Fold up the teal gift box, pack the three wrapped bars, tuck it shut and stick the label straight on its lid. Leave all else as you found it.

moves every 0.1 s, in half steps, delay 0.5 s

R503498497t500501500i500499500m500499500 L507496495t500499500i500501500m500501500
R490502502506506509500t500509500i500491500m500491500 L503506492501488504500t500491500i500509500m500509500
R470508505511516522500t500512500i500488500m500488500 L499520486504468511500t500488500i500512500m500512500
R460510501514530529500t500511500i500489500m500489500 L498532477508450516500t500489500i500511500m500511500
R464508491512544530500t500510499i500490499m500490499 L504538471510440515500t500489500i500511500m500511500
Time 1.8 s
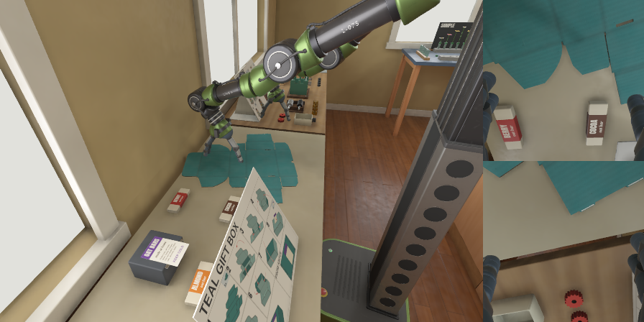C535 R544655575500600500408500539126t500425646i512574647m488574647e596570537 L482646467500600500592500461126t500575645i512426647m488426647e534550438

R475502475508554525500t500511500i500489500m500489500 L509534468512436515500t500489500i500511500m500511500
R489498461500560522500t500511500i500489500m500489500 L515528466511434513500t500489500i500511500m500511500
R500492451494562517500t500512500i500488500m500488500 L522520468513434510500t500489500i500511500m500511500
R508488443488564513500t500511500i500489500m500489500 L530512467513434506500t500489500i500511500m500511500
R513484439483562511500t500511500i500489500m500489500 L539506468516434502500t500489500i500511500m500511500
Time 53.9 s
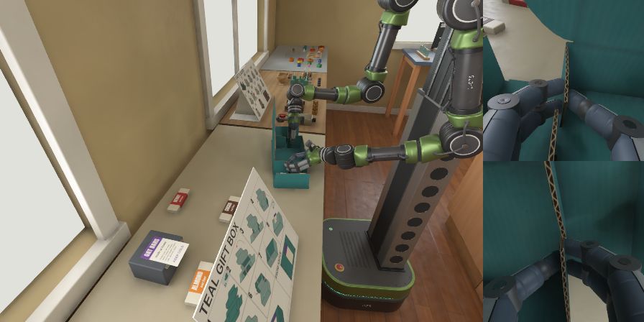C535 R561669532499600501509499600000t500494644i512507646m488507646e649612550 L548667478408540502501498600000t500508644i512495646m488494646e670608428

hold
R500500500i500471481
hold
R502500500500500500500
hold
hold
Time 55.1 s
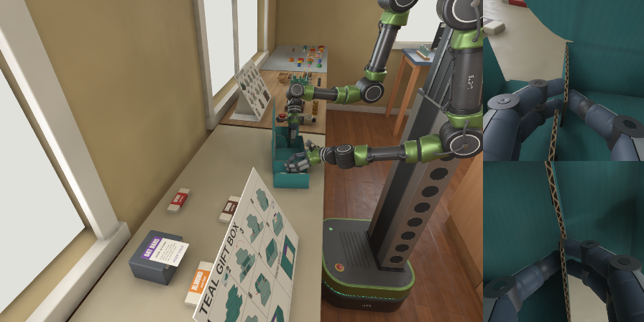C535 R561669532501600502509498600000t500494644i512507646m488507646e648612550 L548667478408540502502499600000t500508644i512495646m488494646e670608428

Rt500496500i500505500m500504500
Rt500485500i500513500m500514500
Rt500478501i500520500m500520500
Rt500473501i500525500m500526500
Rt500473500i500528500m500527500
Rt500476500i500525500m500525500
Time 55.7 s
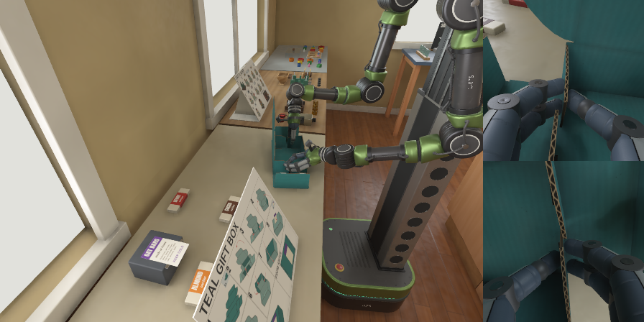C535 R561669532500600502509498600002t500490645i512510647m488510646e649612550 L548667478408540502501499600000t500508644i512495646m488494646e670608428

hold
hold
hold
R500496500500500502500
R502488500498498504500
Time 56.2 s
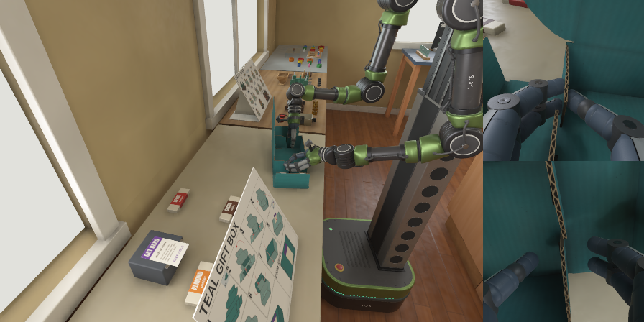C535 R561669532500600502509498600058t500462646i512536647m488536647e649612550 L548667478408540502501499600000t500508644i512495646m488494646e670608428

R504480500
R504470500
R504464500
R502460500
R502458500498500502500
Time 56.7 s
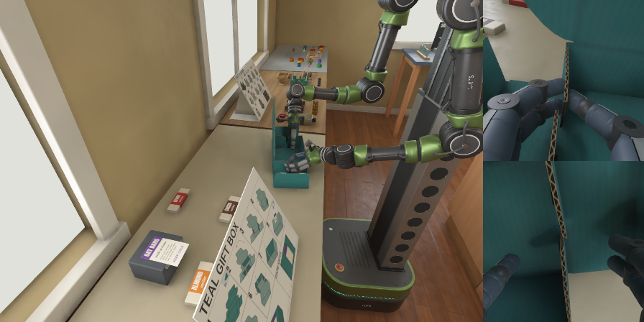C535 R561669532500600502509498600089t500446646i512552647m488552647e649612550 L548667478408540502501499600000t500508644i512495646m488494646e670608428

R502456504496500504500
R501454512494500506500
R502454524491502513500
R498456534487502521500
R499460542482502527500
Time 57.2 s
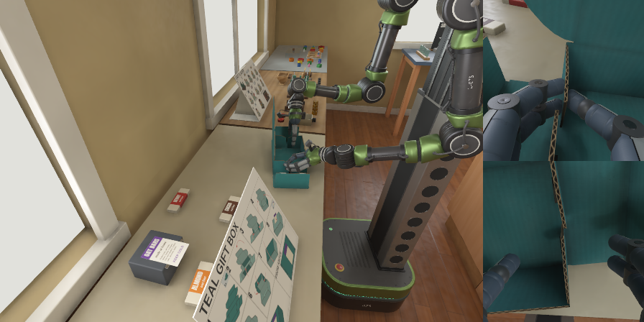C535 R561663532498600501508499600089t500446646i512552647m488552647e650612550 L548667478408540502501499600000t500508644i512495646m488494646e670608428

R499466546480502529500
R499470550480502529500
R497474550480502529500
R495478550478502529500
R497484548476502528500
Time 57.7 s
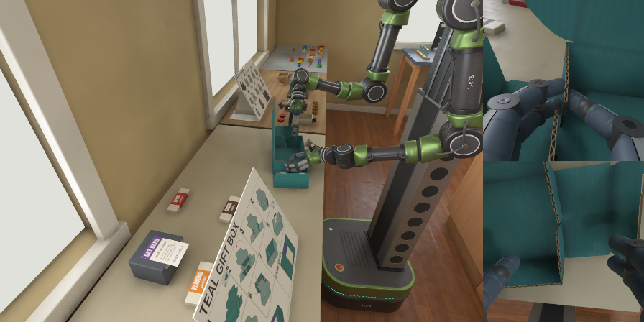C535 R561653535491599495509505599089t500446646i512552647m488552647e653612550 L548667478408540502501499600000t500508644i512495646m488494646e670608428

R497496544473502524500 Lt500474484i500530481
R497510540471502518500
R496528534467502510500
R496544528464502504500
R497556520464502498500
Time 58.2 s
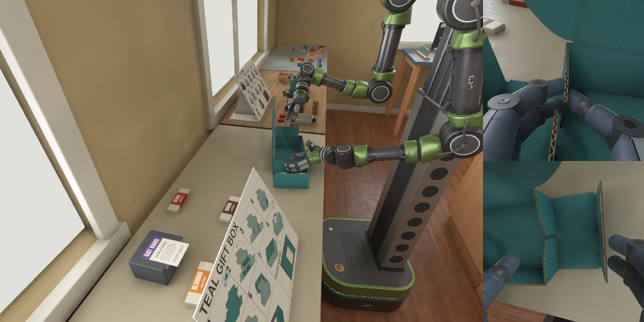C535 R560646545469593480507523597089t500446646i512552647m488552647e659612548 L548667478408540502501499600000t500508644i512495646m488494646e670608428

R499562514468500494500
R498560504474500494500
R500554494482500495500
R499546486
R501540482496500498500
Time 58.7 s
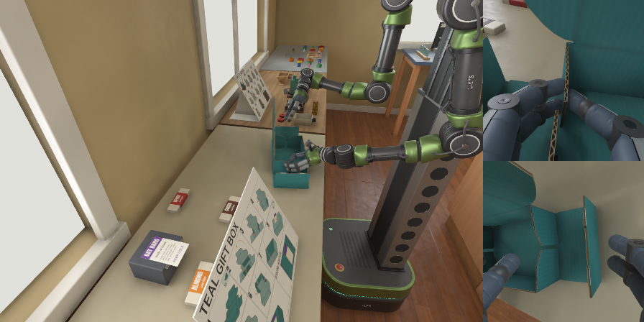C535 R558649553458581460504546589089t500446646i512553647m488553647e657612548 L548667478408540502501499600000t500508644i512495646m488494646e670608428

R501536480
R501532478
R498520474
R500508472
R500500474
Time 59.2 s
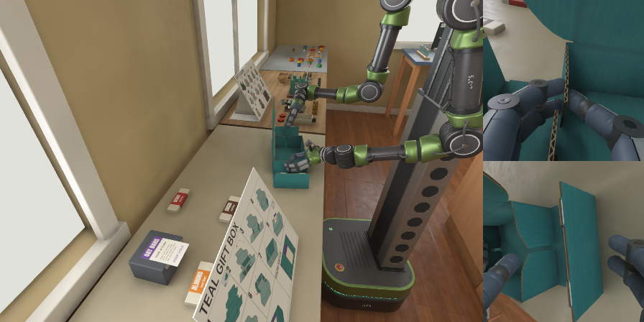C535 R558661553460574446506561579089t500446646i512553647m488553647e652612551 L548667478408540502501499600000t500508644i512495646m488494646e670608428

R500498476
R501498484
R501494488
R501486490m500494501
R501476490m500492501
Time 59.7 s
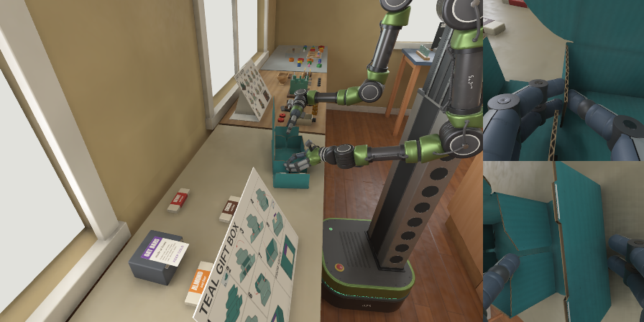C535 R557667549461574445507562578089t500446646i512553647m488553647e652612551 L548667478408540502501499600000t500508644i512495646m488494646e670608428

R501468488m500490501
R501462486m500489502
R501458482m500487502
R501456478m500486502
R500458474m500485501
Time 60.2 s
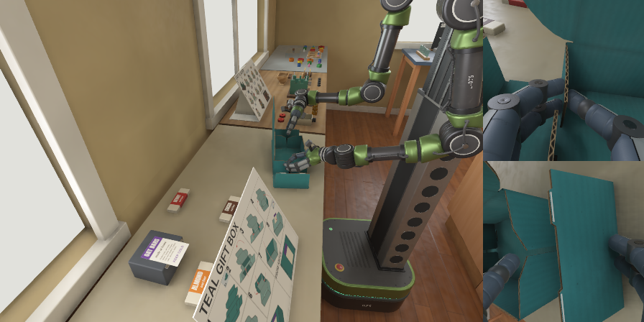C535 R557666545461574446507561579093t500446646i512553647m488559646e654612550 L548667478408540502502499600000t500508644i512495646m488494646e670608428

R500464470m500483501
R500470468m500482501
R500478472m500482501
R502492500
R504506532m500485502
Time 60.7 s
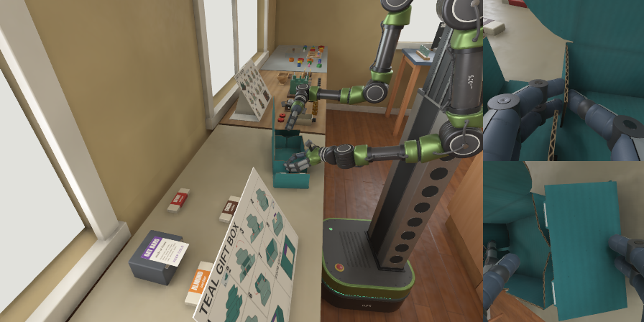C535 R557658543461575446507561579093t500446646i512553647m488560646e656612549 L548667478408540502502499600000t500508644i512495646m488494646e670608428

R506516560
R505522572m500495501 L500504500498500502500
R504542562m500505500
R505560542m500511500
R503568522m500511499
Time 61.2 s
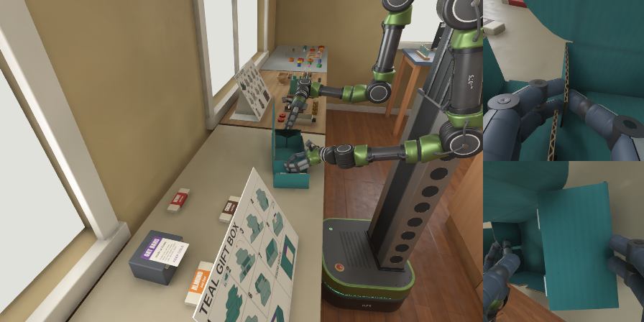C535 R557651539461575447507560580088t500446646i512553647m488549646e658612548 L548667478408540502502499600000t500508644i512495646m488494646e670608428

R503562508
R500540502m500504499
hold
hold
hold
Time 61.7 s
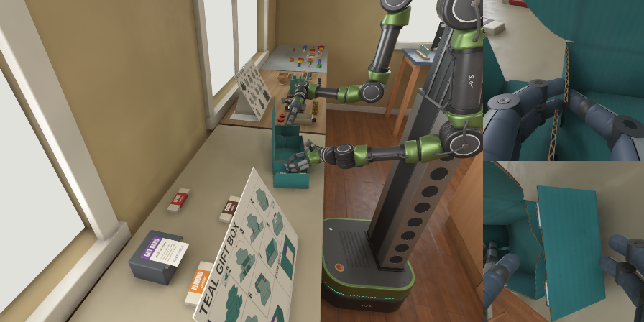C535 R558659551460573445506562578086t500446646i512553647m488546648e653612550 L548667478408540502501499600000t500508644i512495646m488494646e670608428

R502500498
R501498486
R502498472
R501498456
R499496448
